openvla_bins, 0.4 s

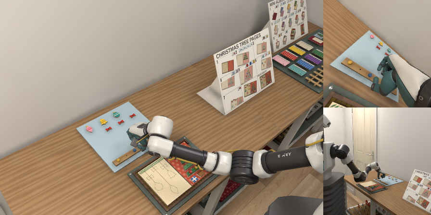R -100 151 1205, -10 70 71, -66 -58 48, 10, tips 18 29 106, 18 65 108, 7 43 74, -10 40 66, -22 39 59. Base. Camera 1008, 9 -70 -71

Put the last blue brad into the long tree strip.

122 143 137 128 130 126 28 128 128 128 128 128 128 128 128 128 128 128 128 128 128 128 128 128 128
